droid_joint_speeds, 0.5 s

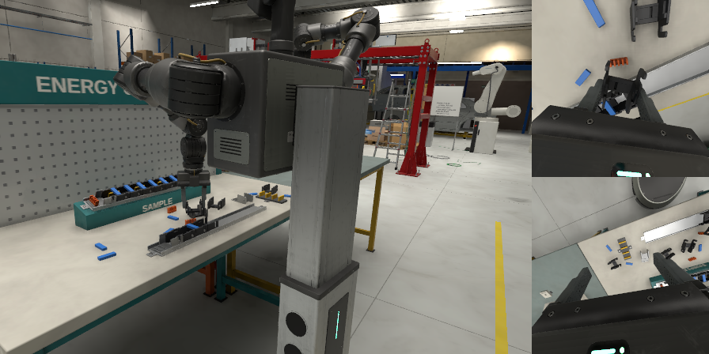R joints 5 133 5 122 -71 41 129, 326 -491 445, 0 0 -100, 0 100 0, 110. L joints 98 -9 -125 100 -53 2 -17, 424 -10 91, 0 0 -100, -56 -83 0, 57. Torso joints 859. Base. Camera -505 712 476, 62 -75 -23, -76 -64 4

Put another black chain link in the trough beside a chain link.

[0.00, 0.01, 0.00, -0.01, -0.01, 0.02, -0.01, 0.00, -0.14, -0.17, 0.22, -0.04, -0.25, -0.08, -1.06, 0.56, -0.007, 0.000, 0.000, 0.000]
